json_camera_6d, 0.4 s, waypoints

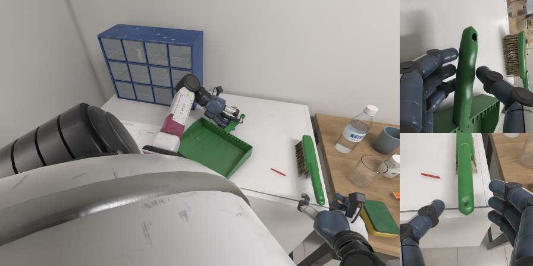R 322 183 531, 22 -22 95, 97 17 -18, 57, tips 0 -38 145, 23 37 146, 0 37 146, -23 37 146. L 141 -45 796, 79 52 33, 48 -20 -85, 25, tips 0 22 144, 23 -19 146, 0 -21 147, -23 -13 146. Camera 1347, 0 -72 -69
{"right": {"position": [0.322, 0.183, 0.531], "rotation": [0.125, -0.961, -0.249, 0.968, 0.172, -0.180], "gripper": 0.057, "thumb": [0.000, -0.038, 0.145], "index": [0.023, 0.037, 0.146], "middle": [0.000, 0.037, 0.146], "ring": [-0.023, 0.037, 0.146]}, "left": {"position": [0.141, -0.045, 0.796], "rotation": [0.378, -0.833, 0.405, 0.484, -0.195, -0.853], "gripper": 0.025, "thumb": [0.000, 0.022, 0.144], "index": [0.023, -0.019, 0.146], "middle": [0.000, -0.021, 0.147], "ring": [-0.023, -0.013, 0.146]}}

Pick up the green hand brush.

{"right": {"position": [0.322, 0.183, 0.531], "rotation": [0.124, -0.961, -0.249, 0.968, 0.172, -0.181], "gripper": 0.047, "thumb": [0.000, -0.033, 0.145], "index": [0.023, 0.032, 0.146], "middle": [0.000, 0.032, 0.146], "ring": [-0.023, 0.032, 0.146]}, "left": {"position": [0.136, -0.048, 0.797], "rotation": [0.305, -0.854, 0.421, 0.511, -0.226, -0.830], "gripper": 0.010, "thumb": [0.000, 0.013, 0.142], "index": [0.023, -0.014, 0.145], "middle": [0.000, -0.016, 0.146], "ring": [-0.023, -0.009, 0.145]}}
